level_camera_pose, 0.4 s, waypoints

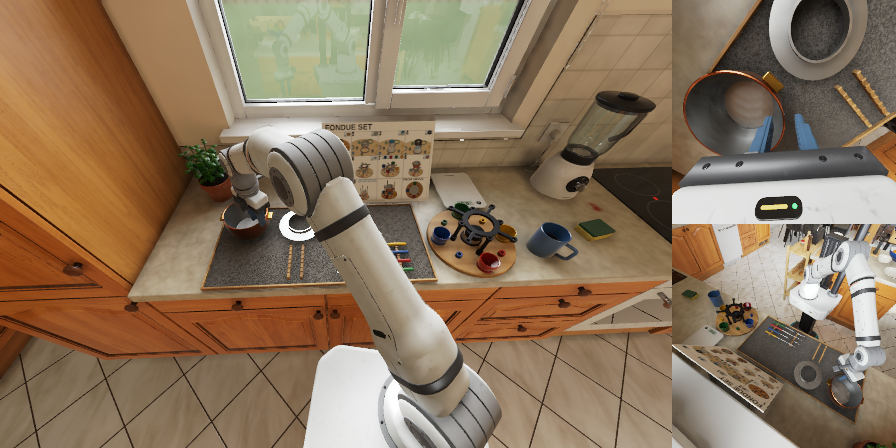R -253 584 535, 0 100 0, 79 0 -61, 31. Base. Camera 687, 0 75 66, 100 0 0
R437646384500600500579500439031 B500500500

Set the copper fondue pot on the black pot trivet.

R437654384
